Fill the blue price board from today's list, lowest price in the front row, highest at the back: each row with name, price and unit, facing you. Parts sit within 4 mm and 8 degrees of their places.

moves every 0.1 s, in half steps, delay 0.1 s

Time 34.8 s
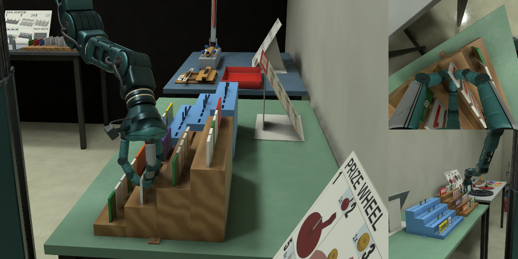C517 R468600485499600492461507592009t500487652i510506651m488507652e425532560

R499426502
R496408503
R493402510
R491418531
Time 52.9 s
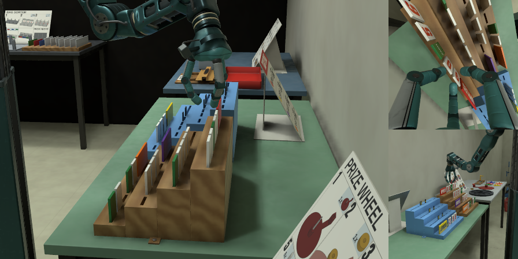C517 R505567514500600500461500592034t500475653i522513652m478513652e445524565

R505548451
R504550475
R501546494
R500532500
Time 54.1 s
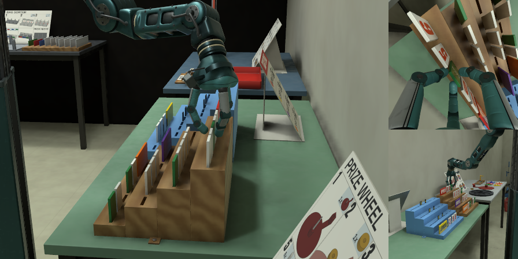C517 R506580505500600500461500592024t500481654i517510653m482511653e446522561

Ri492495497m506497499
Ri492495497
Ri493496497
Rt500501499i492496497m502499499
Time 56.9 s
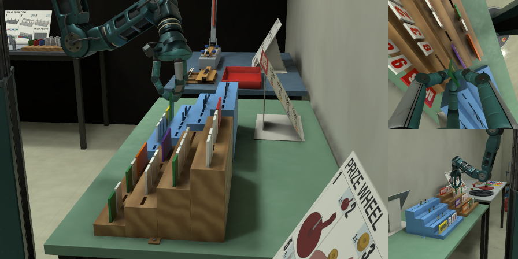C517 R481574557499600494462505592009t500486652i510506651m489506653e417542591

R466552595
R466552595504500500500
R467552596504500500500
R467554596506498501500
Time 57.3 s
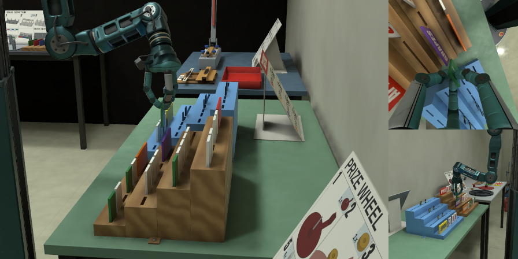C517 R473586580500600497462503593009t500486652i510506651m489506653e402544596

R468554594
R472556587504500500500
R478558574
R485558553504500500500
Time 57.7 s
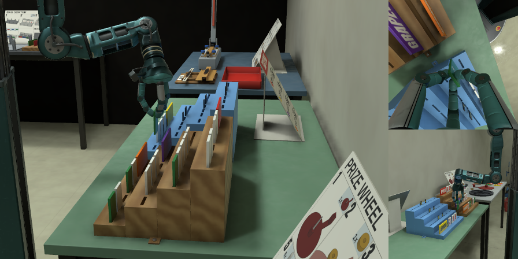C517 R467598597500600498462502592009t500486652i510506651m489506653e397544595

R492554534
R496544516
R500532504
R500516500
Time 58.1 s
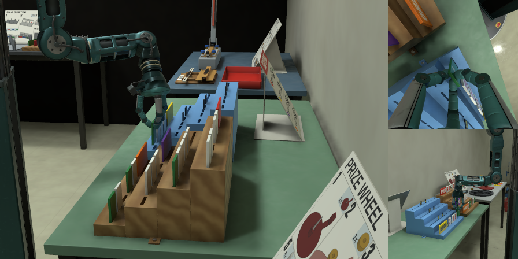C517 R465608602500600500462500592009t500486652i510506651m489506653e398544595

hold
R500500500
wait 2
R500500500501502498500
R500502500503502495500
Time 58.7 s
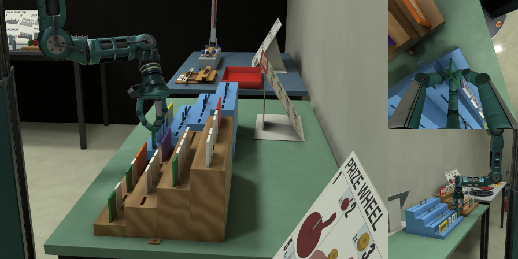C517 R465608602500600500462500592009t500486652i510506651m489506653e397544595

R500506500
R498508499
R498510499
R500512500
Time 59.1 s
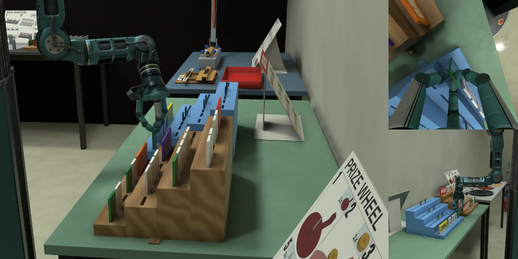C517 R465610602502600501463500593009t500486652i510506651m489506653e396544594

hold
hold
hold
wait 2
R500508500t500499500i496498498m499500500
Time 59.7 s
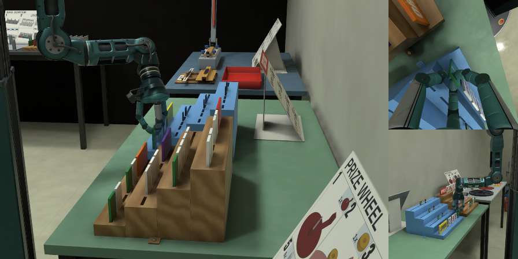C517 R465611602502600501462500593009t500486652i510506651m489506653e397544594

R500514500t500501500i499500500m501500500
R500514500t500499500i501500500m499500500
R500508500t500499500i501501500m499501500
Rt500497500i502501500m498501500
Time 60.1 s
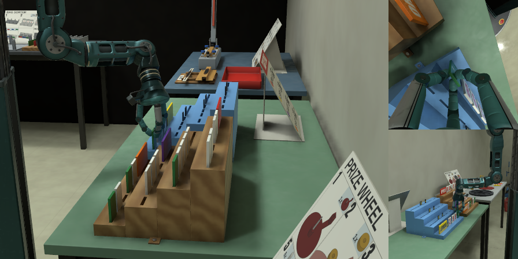C517 R465613602502600501462500593012t500485653i512507652m488507653e397544594

R500498500t500496500i502501500m497502500
R500486500t500492500i509505500m492505500
R500476496t500492500m492505500
R499470475i507504501
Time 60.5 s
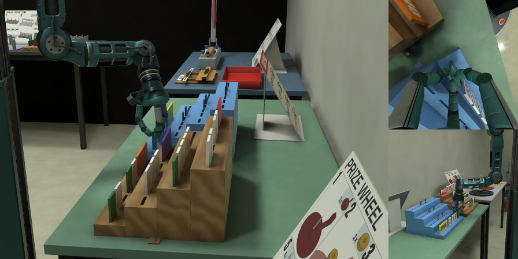C517 R465612602502600501462500593023t500479653i516509652m483510653e396544594

R498472450
R497478422504500500500
R495486403511498501500
R489498394513498500500
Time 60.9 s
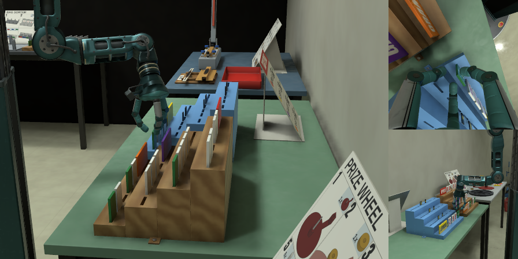C517 R465606590502600504462497593033t500475653i521512652m478512653e392543595

R486506394512498499500
R483514402509500500500
R483518410504500500500
R486520426
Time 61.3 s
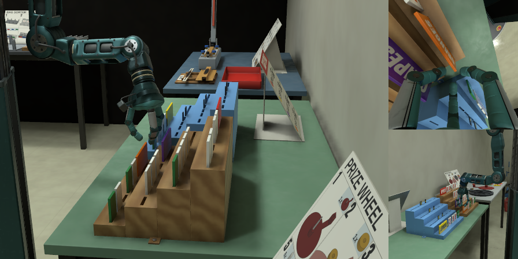C517 R462608569501599513462488592033t500475653i521512653m478513653e392543599

R490518444
R494520468
R496522487
R499514497
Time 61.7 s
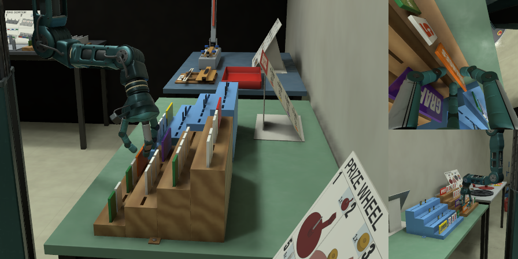C517 R460612559501599513461488591033t500475653i521512653m478513653e395543599

hold
hold
hold
Rt500507501i495497501m505497501
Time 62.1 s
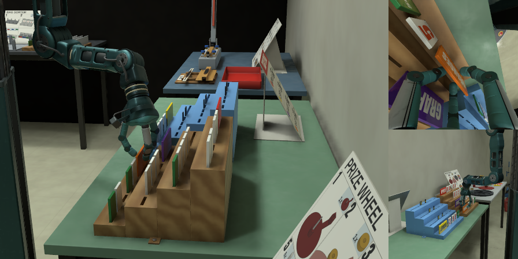C517 R460613559501599513461489592033t500475653i521512653m478513653e395543599

Ri493496499
Rt500508500i492496498m505497500
Rt500506499i491495497m507496499
Ri492495497
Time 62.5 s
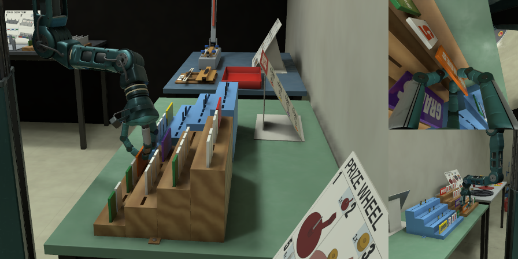C517 R460613559502599513461489592019t500483653i514508652m483510654e395543599

Ri492496497
Rt500502499i492495496m502499499
Rt500503499i492495496m503498498
Rt500504498m504497497
